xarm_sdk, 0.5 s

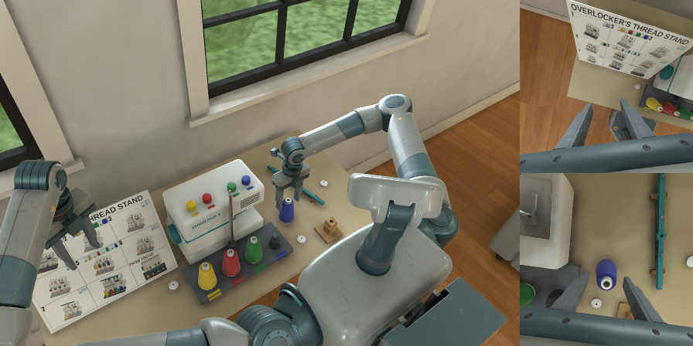R 539 -194 98, 0 0 -100, 0 -100 0, 71. L 484 479 403, 0 0 -100, 41 -91 0, 58. Base. Camera -146 424 1204, 56 -40 -72, -56 -83 3
right.set_servo_cartesian([538.7, -194.2, 98.2, 179.8, 0.2, 0.1])
right.set_gripper_position(470)
left.set_servo_cartesian([484.0, 479.4, 402.7, -180.0, -0.2, 24.4])
left.set_gripper_position(383)
base.move(0.0, 0.0, 0.0)

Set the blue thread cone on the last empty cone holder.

right.set_servo_cartesian([538.9, -194.0, 66.6, 179.9, 0.1, 0.2])
left.set_servo_cartesian([483.9, 479.3, 402.9, -180.0, -0.2, 24.4])
